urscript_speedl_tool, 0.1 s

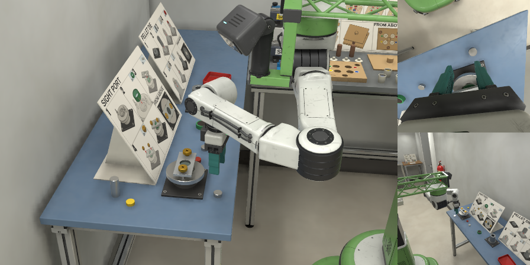R 54 798 1131, 0 100 1, -30 0 -95, 48. Base. Camera 886, 0 52 85, 100 0 0

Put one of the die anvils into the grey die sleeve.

speedl(in_tool([0.034, 0.080, 0.086, -0.04, -0.01, 0.04]), a=5)
rq_move(125)
set_base([0.000, 0.000, 0.00])
